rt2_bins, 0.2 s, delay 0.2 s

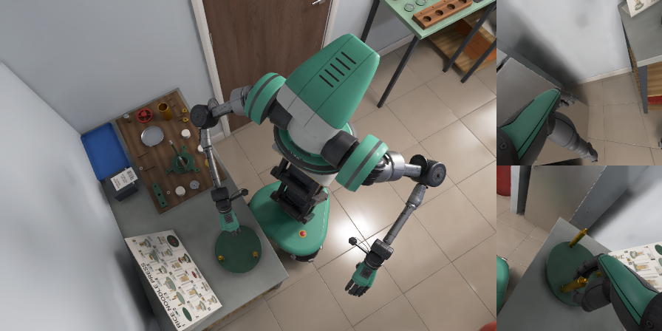R 392 -84 82, 0 -1 -100, 52 86 -1, 18, tips 14 32 123, 24 64 125, 6 65 124, -10 43 56, -22 42 51. L 234 441 119, -1 0 -100, -98 -17 1, 96, tips 15 12 123, 21 -106 124, 4 -106 125, -13 -107 122, -28 -104 102. Base. Camera 558 248 1609, -26 -29 -92, -65 76 -5

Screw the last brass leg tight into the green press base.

0 128 128 128 128 129 200 207 128 128 128 128 127 128 128 128 128 128 128 128 128 128 128 128 128 128 128 128 128 0 128 128 128 128 128 128 128 128 128 128 128 128 128 128 128 128 128 128
